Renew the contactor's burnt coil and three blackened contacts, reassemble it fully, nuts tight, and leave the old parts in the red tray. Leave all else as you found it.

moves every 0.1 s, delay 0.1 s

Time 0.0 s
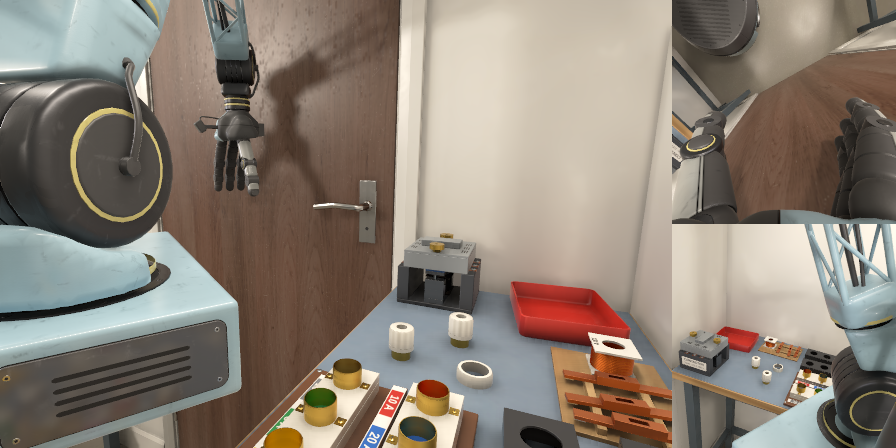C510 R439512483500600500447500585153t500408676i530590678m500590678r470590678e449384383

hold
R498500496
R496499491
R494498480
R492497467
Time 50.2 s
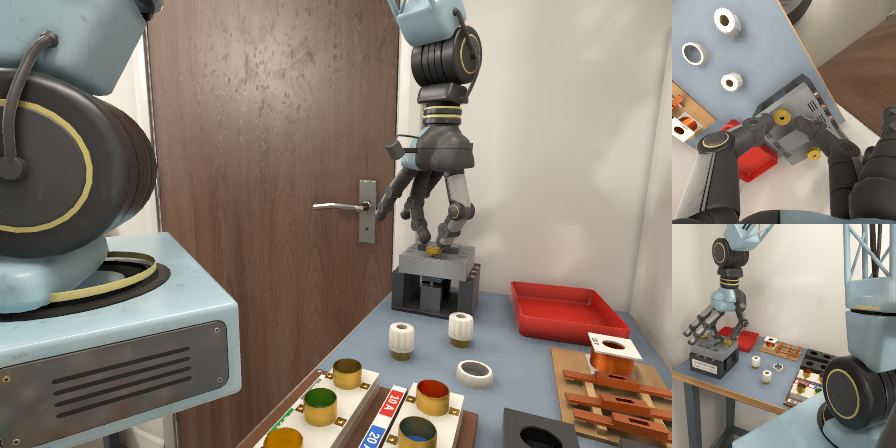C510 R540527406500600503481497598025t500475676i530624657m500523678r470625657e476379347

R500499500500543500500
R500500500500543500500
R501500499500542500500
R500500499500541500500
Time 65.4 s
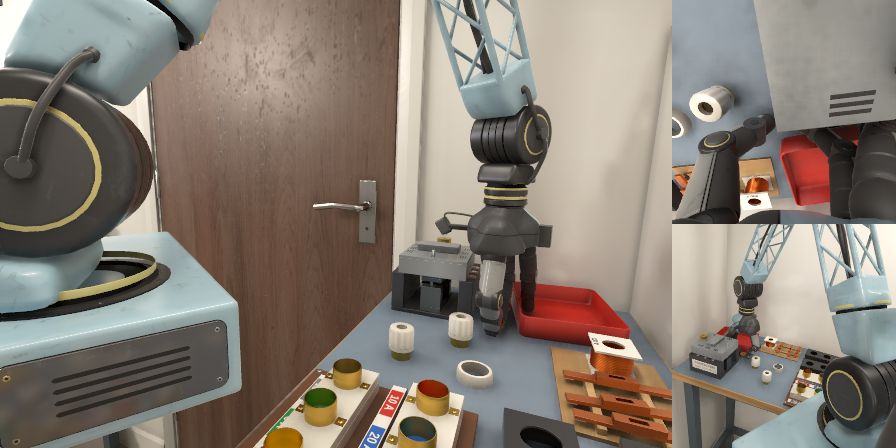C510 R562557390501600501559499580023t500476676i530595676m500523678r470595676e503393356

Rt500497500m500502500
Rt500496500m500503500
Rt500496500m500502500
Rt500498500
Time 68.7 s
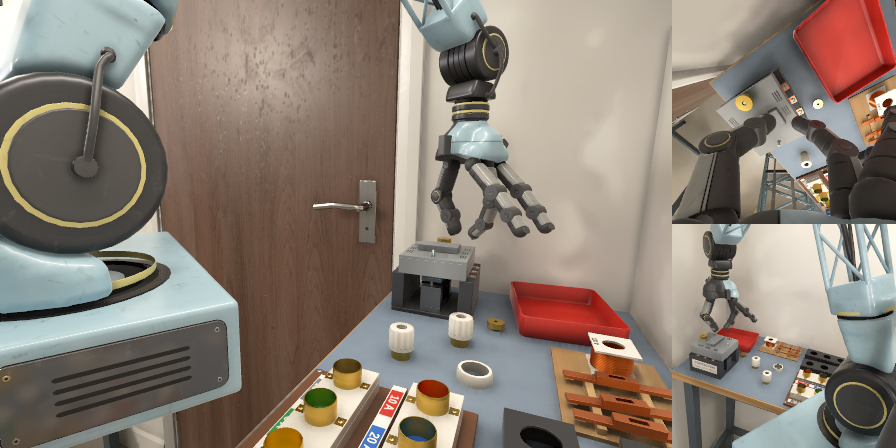C510 R554524415500600498530498405021t500477676i530625657m500521678r470625657e475384370

R496499515500538499500
R496500514500538499500
R495500514500538500500
R496500515500537500500
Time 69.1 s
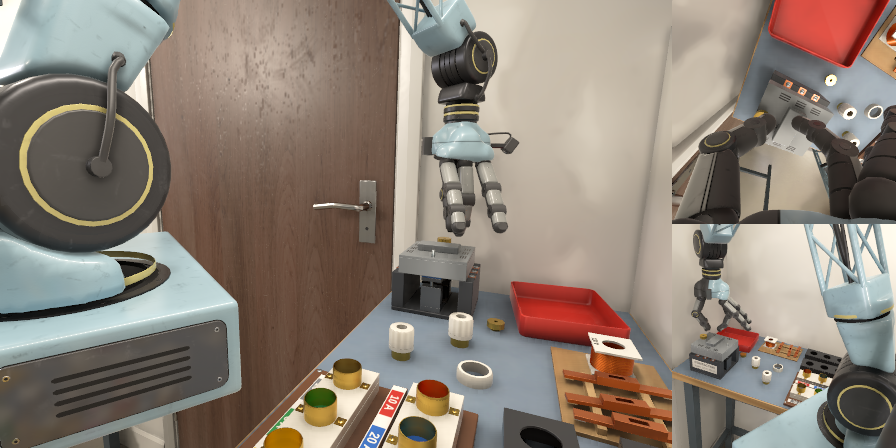C510 R552524421499600497474497403021t500477676i530625657m500521678r470625657e472385376

R496499515500537500500
R496499513500535500500
R496500512500531500500
R498500509500522500500
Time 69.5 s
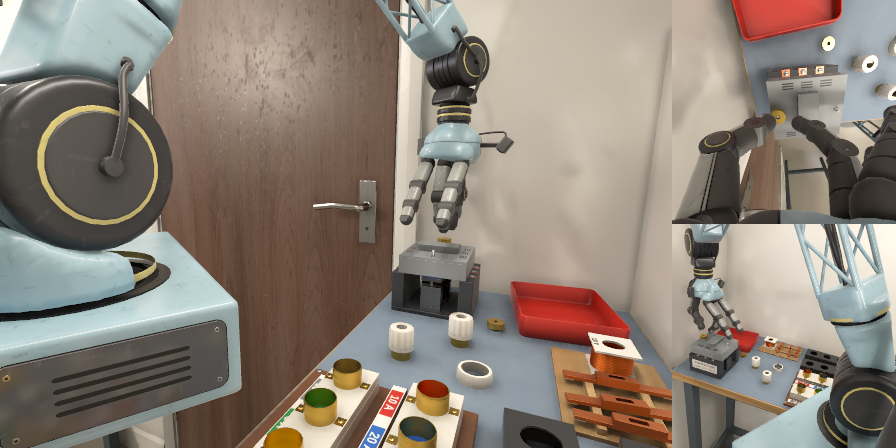C510 R551524426499600498435497424021t500477676i530625657m500521678r470625657e469387382

R499500505500513500500
R500500502500506500500
hold
hold
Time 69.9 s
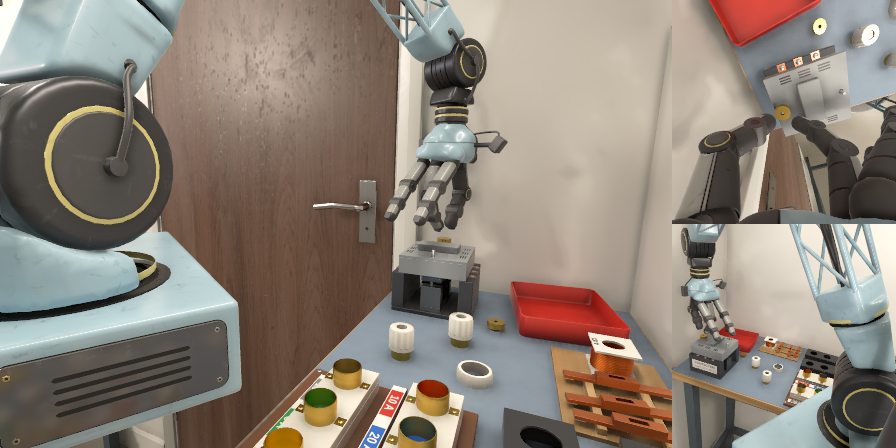C510 R551524428498600498426497433021t500477676i530625657m500521678r470625657e469388384

hold
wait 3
R500506500
R500512500500501501500
R500514500
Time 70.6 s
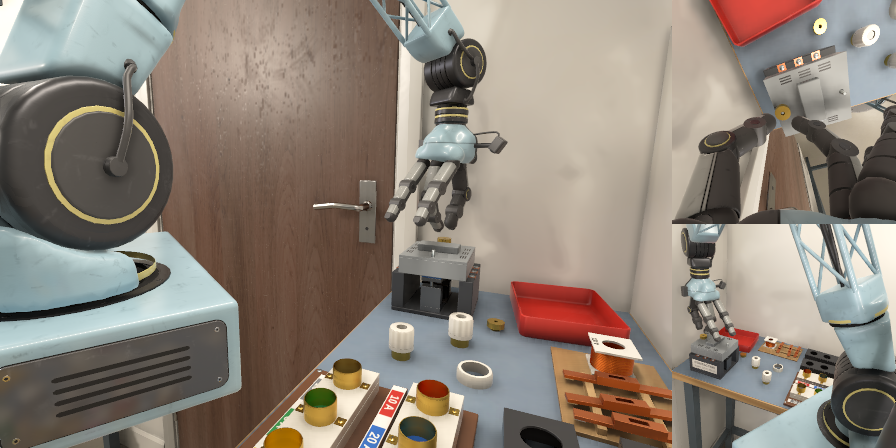C510 R551527428498600498426497433021t500477676i530625657m500521678r470625657e470389385

R500510499
R500505499
hold
hold
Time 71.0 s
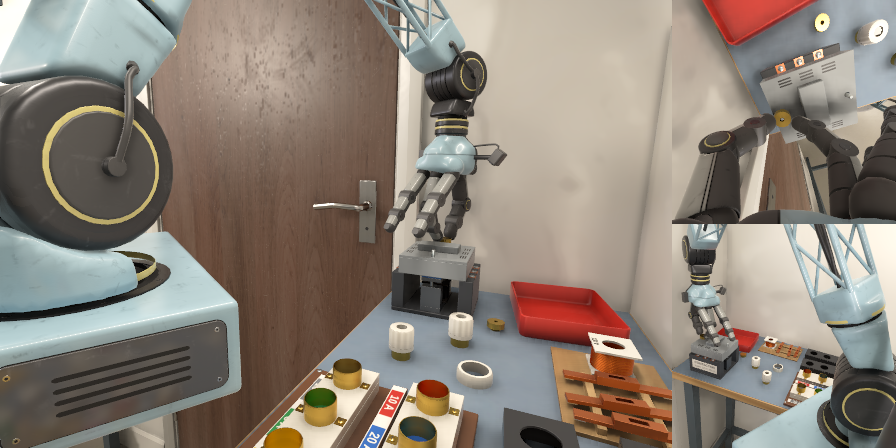C510 R551529428498600498425497433021t500477676i530625657m500521678r470625657e471390386

Rm500498500
Rm500495500
Rm500495500
Rm500495500
Rt500505499i500498502m500493497r500498502
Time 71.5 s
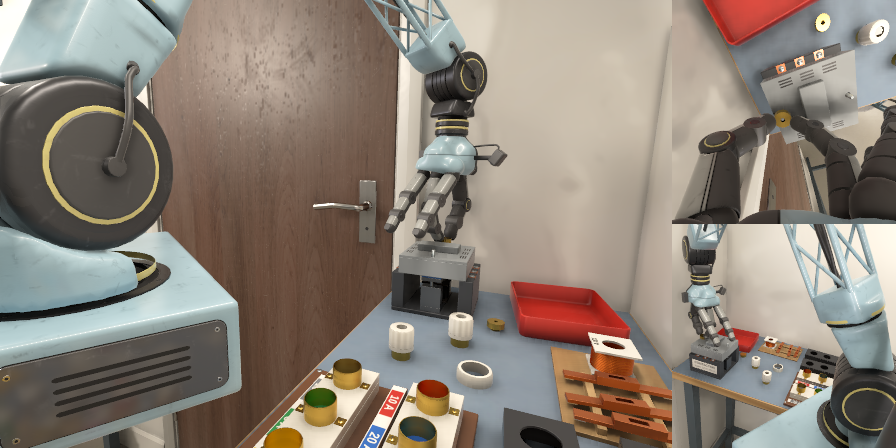C510 R551529428498600498425497433018t500477676i530625657m500518679r470625657e471390386

Ri500495504r500495505
Rt500506499i500494505m500493497r500494505
Ri500494505r500494505
R500501500i500495504r500497502
